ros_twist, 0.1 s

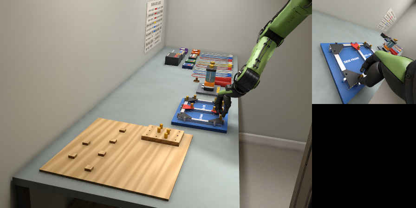R 123 -446 69, 1 -6 -100, -45 -89 5, 15, tips 15 32 124, 24 62 125, 7 62 125, -10 40 66. Base. Camera 1280 227 592, -69 -63 -36, -70 72 7

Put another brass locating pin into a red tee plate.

twist: {linear: {x: 0.115, y: -0.029, z: 0.051}, angular: {x: -0.09, y: 0.03, z: 0.22}}
gripper: {position: 0.015}
thumb: {thumb_x: 0.000, thumb_y: 0.000, thumb_z: 0.000}
index: {index_x: 0.000, index_y: 0.000, index_z: 0.000}
middle: {middle_x: 0.000, middle_y: 0.000, middle_z: 0.000}
ring: {ring_x: 0.000, ring_y: 0.000, ring_z: 0.000}
cmd_vel: {linear: {x: 0.000, y: 0.000}, angular: {z: 0.00}}
